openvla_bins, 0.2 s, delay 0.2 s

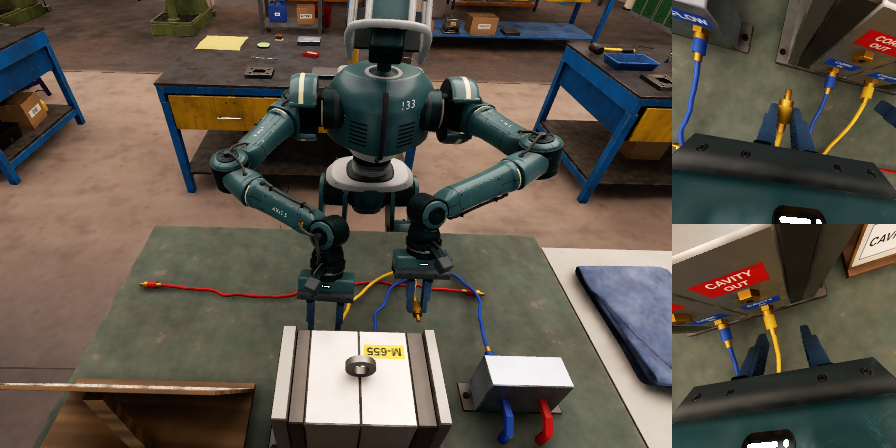R -24 216 786, -5 96 28, -100 -7 5, 45. L 170 172 798, -3 95 32, -100 -2 -2, 18. Base. Camera 1639, 2 -74 -67

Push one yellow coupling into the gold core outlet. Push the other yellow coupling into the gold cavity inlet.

96 118 135 127 145 143 104 105 130 127 128 128 128 0 128 128 128
